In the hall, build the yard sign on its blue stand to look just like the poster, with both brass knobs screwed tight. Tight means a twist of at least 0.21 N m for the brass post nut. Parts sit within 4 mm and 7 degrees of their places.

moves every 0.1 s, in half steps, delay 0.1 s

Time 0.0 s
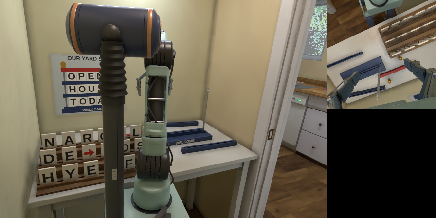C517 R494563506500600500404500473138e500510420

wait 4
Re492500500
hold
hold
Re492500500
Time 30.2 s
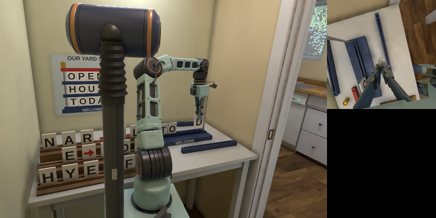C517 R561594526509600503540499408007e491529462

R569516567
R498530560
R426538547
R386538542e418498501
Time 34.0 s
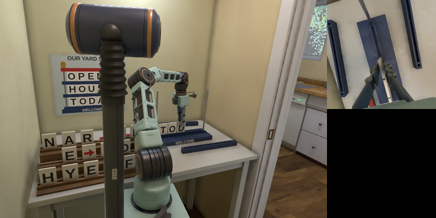C517 R536615549509599506541501409024e481541472

hold
hold
R500478500
R498450498
R492420488
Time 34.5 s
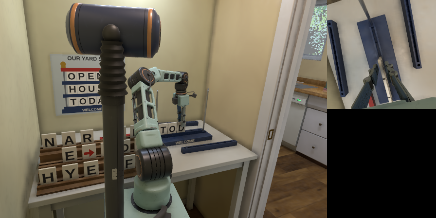C517 R536611549509599506541501409024e482539471

R483406473e497468468
R460422443e470454441
R439454418e451442412
R428474405e448440392
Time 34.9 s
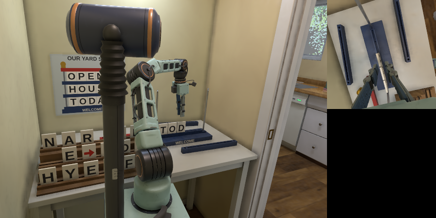C517 R530595540509599506541502409024e477529457

R428484401498500498500e458444384
R426488403e477448379
R424488409e519444373
R427492425e556450386
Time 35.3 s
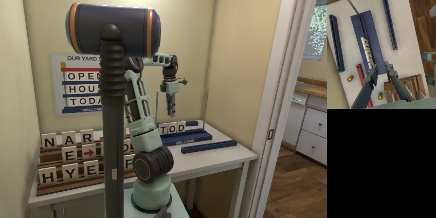C517 R516591522510599507541502409024e471519437

R432496441498502500500e581460409
R434498450e611470432
R424500453498500498500e641482459
R410502453e619496481
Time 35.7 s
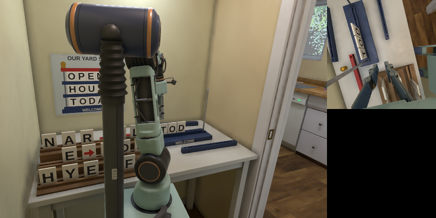C517 R499590506511599507540502408024e499509414

R398500456e556502494
R388504460498500500500e496500500
R380504463
R380504463
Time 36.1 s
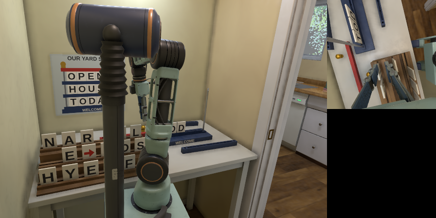C517 R476590497513599507540501409024e503509413

R380506463500500500500
R383506464
R383504464
R383504464498500500500e416512489
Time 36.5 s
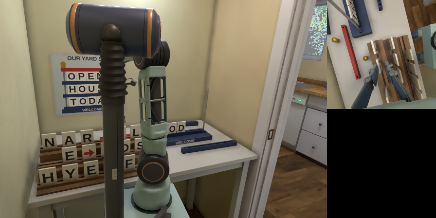C517 R450591488513599507540501408024e488510412

R383506464e411516485
R389506466500500500500e421518487
R399506466e430520489
R407508466
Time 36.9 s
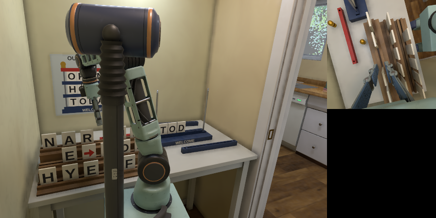C517 R425592480514599506540500408024e470514409

R411510465
R413512465
R425512469
R441508476
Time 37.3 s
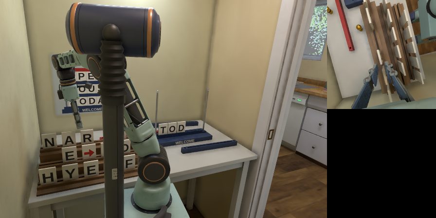C517 R405594472515599506540500408024e458519407

R463504485
R486502493
hold
hold
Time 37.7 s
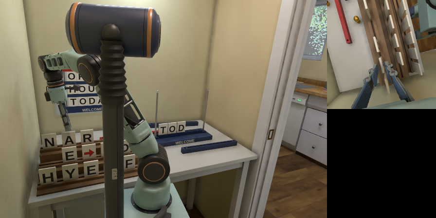C517 R399595469514599506540500408024e455521407

R500500502
hold
hold
hold
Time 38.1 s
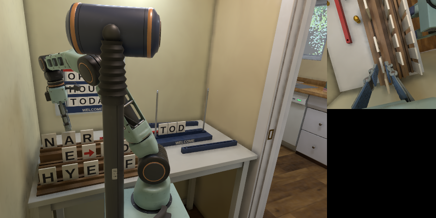C517 R399595469514599506540500408024e455520407

R500514500
R500528500e490506492
R500534500500502498500
R498536500
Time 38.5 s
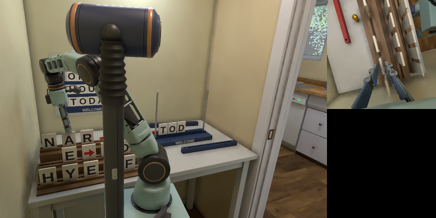C517 R399599469514599506540500408024e454521407

R500532500
R500524500
R500512498
hold
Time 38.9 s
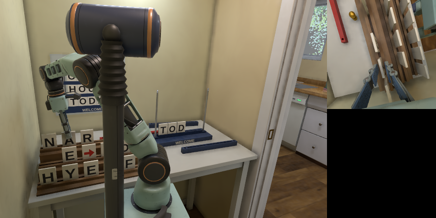C517 R398605469515599506539499408024e452522406

R500500500
R500500500502500500476
hold
hold
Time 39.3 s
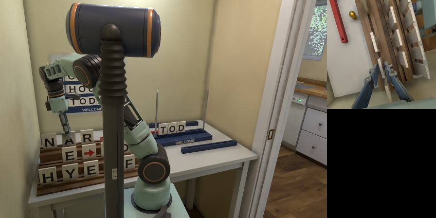C517 R398605469515599507540500408017e452522406

hold
hold
hold
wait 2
R500476500
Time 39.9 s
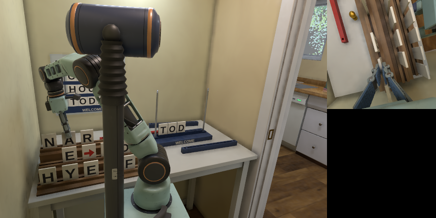C517 R398605469515599507539500408007e452522406

R500448500
R500418502
R504398504
R522392507e520490507
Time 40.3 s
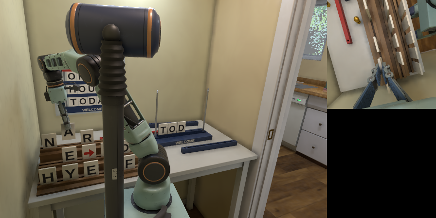C517 R399589469514599507540501408007e456520408

R549404514e530484507
R579442525498500500500e554474506
R605480534e574468505
R616504538e584468505
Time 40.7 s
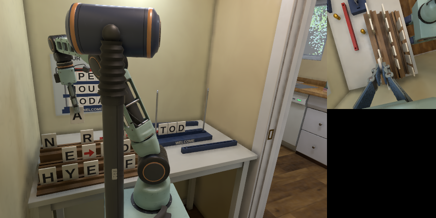C517 R415575475514599506539500408007e467515409

R615512536e584474507
R616514538
R616514538
R616514538
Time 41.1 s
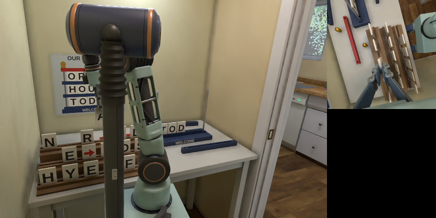C517 R437578482514599506540500408007e482511411

R616514538
R613512536
R616514538
R616514538e558502504
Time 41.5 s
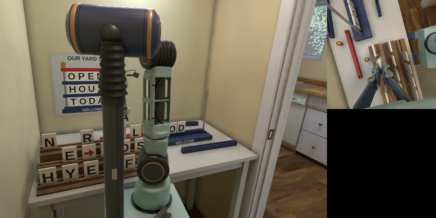C517 R463581491514599506540500408007e499509413

R614514538e548502504
R612516540500498498500e524502503
R608518544e496500502
R590516541
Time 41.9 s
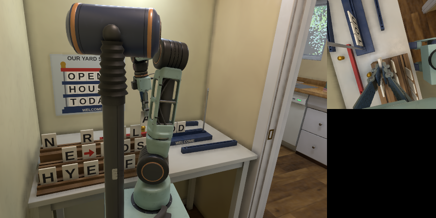C517 R491585501514599506540500408007e508509414

R573512537e400498506
R565512538e373506521
R564514544502500498500
R574520549
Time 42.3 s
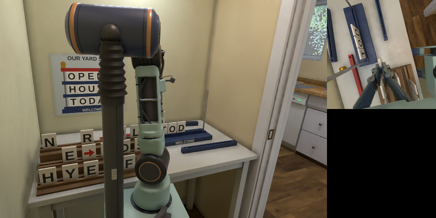C517 R506588510514599506540500408007e486511419

R574522553
R582526559
R593530569e486538605
R597530570e502544608
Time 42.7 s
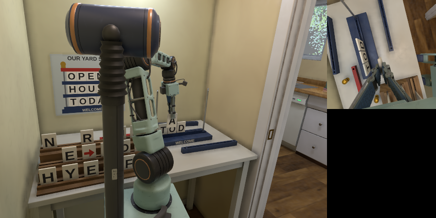C517 R522593521514599505540499408007e480515433

R597530570e522548603
R597530570
R589530569502500500500
R573526565
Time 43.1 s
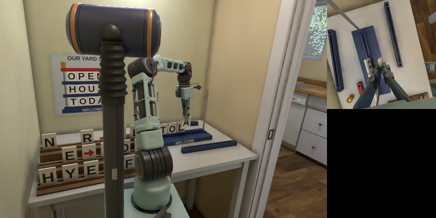C517 R543600536514599505540499408007e484526457

R550526562
R524524559
R504524558
R490520550e503536532
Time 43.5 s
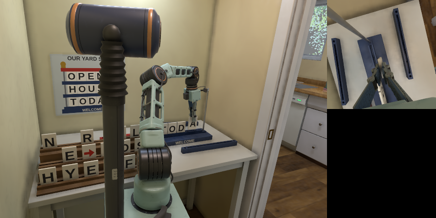C517 R553606549513599505540499408007e494537471

R485516539
R491508520
hold
hold
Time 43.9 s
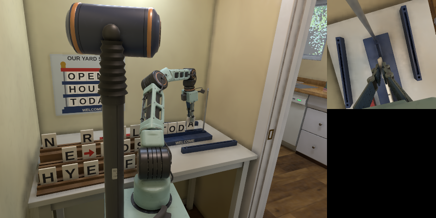C517 R551609556514599506540499408007e495544477

hold
R498500500
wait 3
R498502500
R496504498502500498500
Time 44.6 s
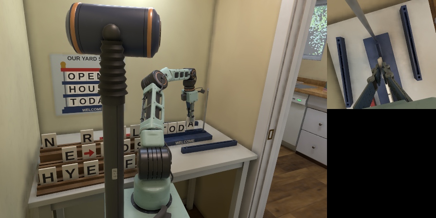C517 R551609556514599506540500408007e495543477

R492506496504500498500
R494506496
R498508498
R500512500
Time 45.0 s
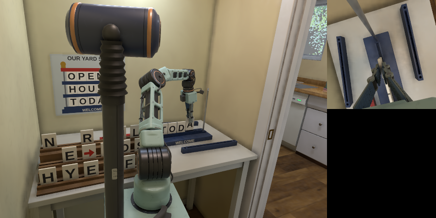C517 R549610555515599508540501408007e493542475

R500512500
R500512500
R500510500
R498510500
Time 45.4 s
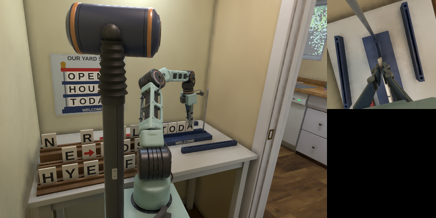C517 R550613555515599508540501408007e492542476

R498510500
R500508500
hold
hold
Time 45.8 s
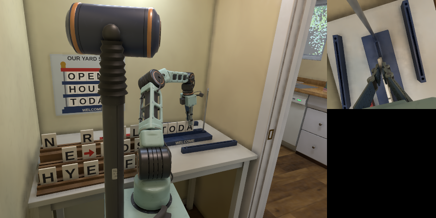C517 R549615555515599508540501408007e492542476

R500502500500500500517
hold
hold
hold
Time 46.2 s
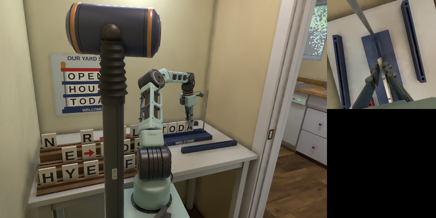C517 R549615555515599508540501408022e492542476

hold
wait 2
R500494500
R500484500e498486500
R500472500e498472502
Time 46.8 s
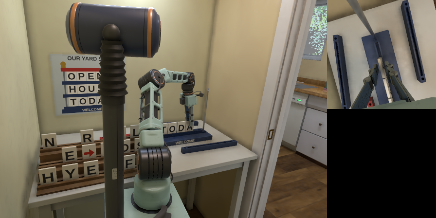C517 R549614555515599508540501408024e492542476

R500464500e498462502
R502458500e500458500
R500448500e502454498
R500446500e502454498
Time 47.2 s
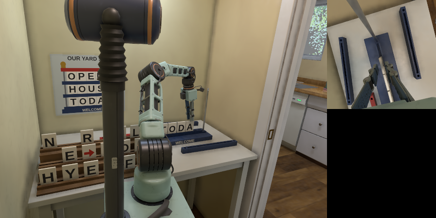C517 R549605555515599508540501408024e492534476

R500454500e500456498
R500460500e500458500
R500460500e500458500
R500458500e500458500
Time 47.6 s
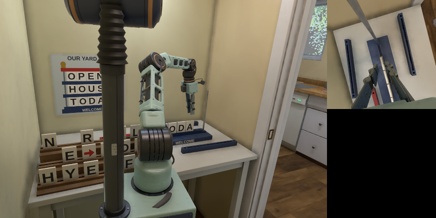C517 R549594555515599508540501408024e492522476

R500456500e500456500
R500456500e500456500
R500458500e500458500
R500458500e500458500
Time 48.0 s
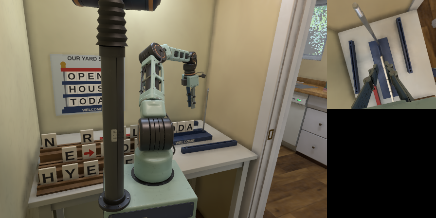C517 R549584555515599508540501408024e492513476

R500460500e500458500
R500458500e500458500
R500460500e498458500
R500458500e498458500
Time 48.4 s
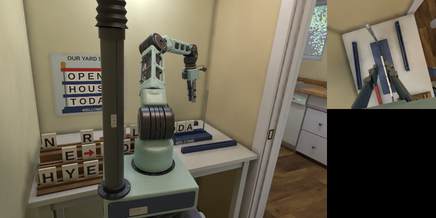C517 R550576555515599508540501408024e492506476

R500454500e500456498
R500458500e500458498
R500464500e500460500
R500470500e498462502
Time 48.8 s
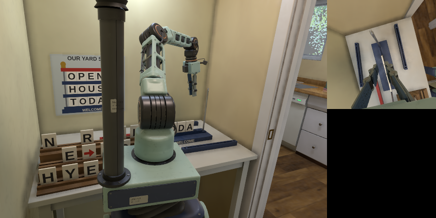C517 R549566555515599508540501408024e492496476

R500478500e498470502
hold
R500498500
hold
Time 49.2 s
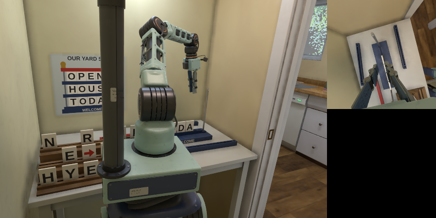C517 R549563555515599508540501408024e492490476

hold
hold
hold
Re506492496
Re518482489
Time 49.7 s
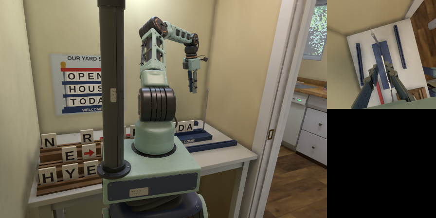C517 R549563555515599508540501408024e492490476

Re527480485
Re529482483
Re529482485
Re529482485
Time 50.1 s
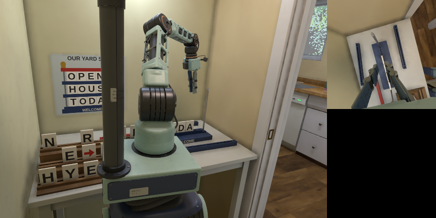C517 R550563555515599508540501408024e499485472

R500500500e531486485
R498500500e529488485
R488502488e515478477
R471506473e493468466
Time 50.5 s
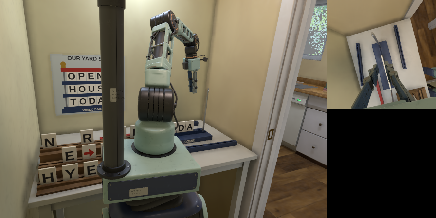C517 R549563555515599508540501408024e504482469

R446514452502500498500
R425522435502500496500
R415526425500500496500
R415528421500500496500
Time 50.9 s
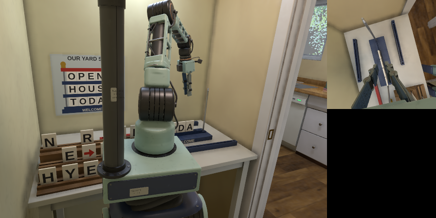C517 R539566546516598509540502408024e498474460

R415530421500500496500
R415528419500500496500
R413530419
R411530419500500498500
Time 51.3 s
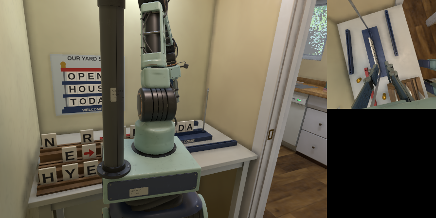C517 R518573526520597510540501409024e490463440

R413530421500500496500
R411530419
R413528423500500498500
R415530421500500496500
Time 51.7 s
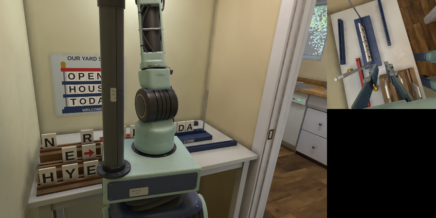C517 R501579510523597511540501409024e489460431

R413530419
R413528421500502498500
R415530423500502498500
R413532421500500498500
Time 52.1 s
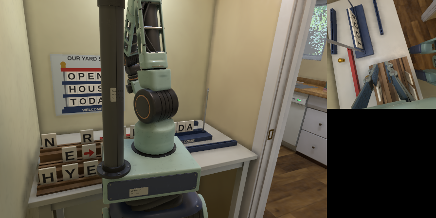C517 R479587490526596513540501408024e486459423

R413530421500500496500
R413530421e456508490
R413530421500500498500
R413528421500500498500
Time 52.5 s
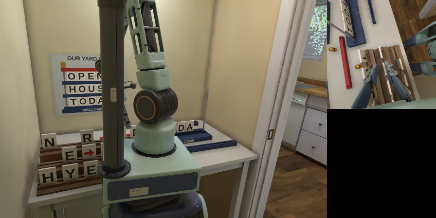C517 R463593474528595513540501409024e479460421

R413530421500502498500
R413532421500502498500
R415530425500500496500
R417528427
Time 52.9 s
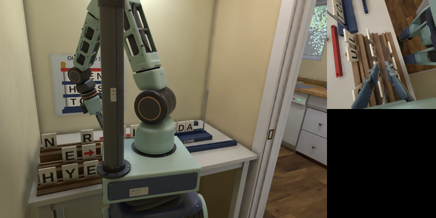C517 R442600454532594515540501408024e463465417

R423528433
R430528437498500500500
R432526441
R436526444
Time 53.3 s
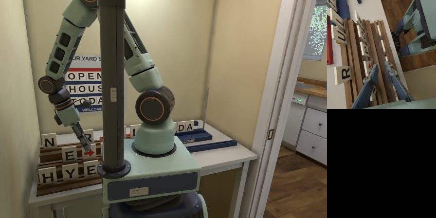C517 R425606439534593515540500408024e451471414

R446522454
R463516467e473518483
R479508483
hold
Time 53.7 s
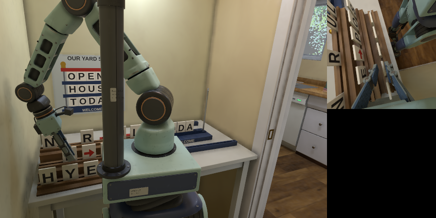C517 R416610431534593515540500408024e445475411

hold
hold
hold
R500516500
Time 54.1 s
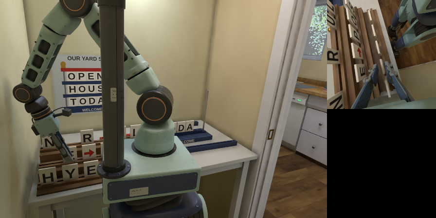C517 R415610430533593514540500408024e444475411

R498534500
R498542500
R498544500502502502500
R500538500
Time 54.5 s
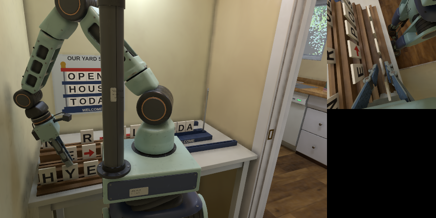C517 R414617430533593514540500408024e439480411

R500530498500500500500
R498516498
R500506500
hold
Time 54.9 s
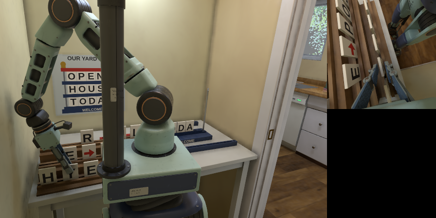C517 R414623430533593515540500408024e436483411

R500500500500500500476
hold
hold
hold
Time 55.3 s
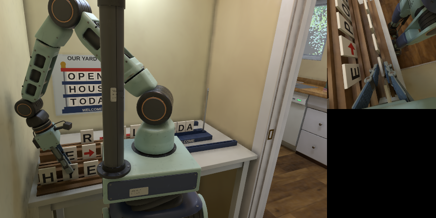C517 R414623430533593515540500408014e436483411

hold
hold
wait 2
R514480495
R530456489
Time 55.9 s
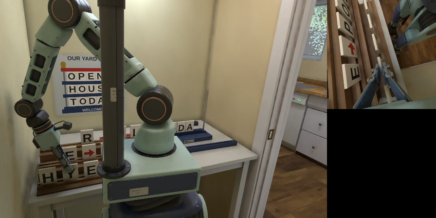C517 R414623430533593515540500408007e436483411

R551432478
R565418478
R580418497
R593432522
